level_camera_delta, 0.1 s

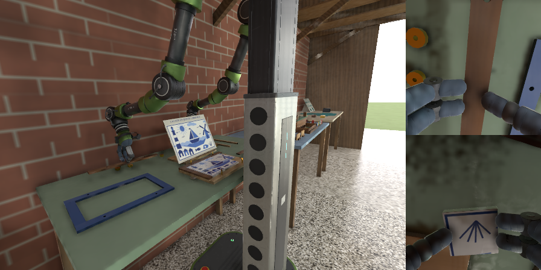R -98 295 1285, 0 100 1, 36 -1 93, 42, tips 0 -30 129, 12 30 131, -12 30 131. L -378 296 834, -3 100 2, 71 4 -70, 15, tips 0 17 129, 12 -16 131, -12 -16 131. Base. Camera 358, -1 21 98, 100 3 0

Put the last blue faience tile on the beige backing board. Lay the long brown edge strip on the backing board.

R558497538501463500485t500514494i500489496m500489496 L538497479502508504485t500487492i500510495m500510495 B500500500
